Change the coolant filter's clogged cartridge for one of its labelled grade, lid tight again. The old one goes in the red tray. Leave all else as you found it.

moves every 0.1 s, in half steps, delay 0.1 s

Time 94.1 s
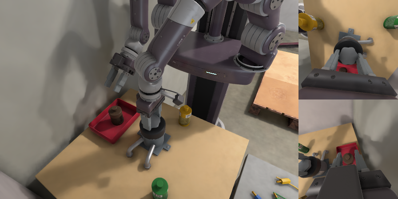C545 R457609379450561439422498562040e497507428 L497624348500600500438500422054e543521373

L504500499500612500500
L504500499500612500500
L504500499499614501500
L504500499499612501500
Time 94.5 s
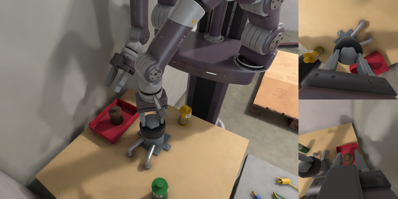C545 R457609379450561439422498562040e497507428 L497624348500600500400500494054e544521373

L503500497499604501500
L503500497499590501517
L501500499499552501500
L501500499499506501500
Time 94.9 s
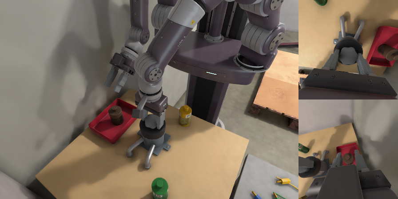C545 R457609378450561439422498562040e497507428 L497624348500600501421500561069e543521372

L503498500499458501500
L501498501500422500500
L501498501500400500500
L501498501500390500500
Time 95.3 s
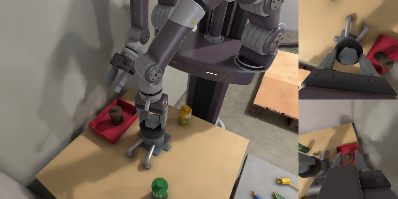C545 R457609378450561439422498562040e497507428 L497624348500600500404500528071e543521373

L503498500501388501500
L501498501501388501500
L501498501500388500500
L501498501501388499500
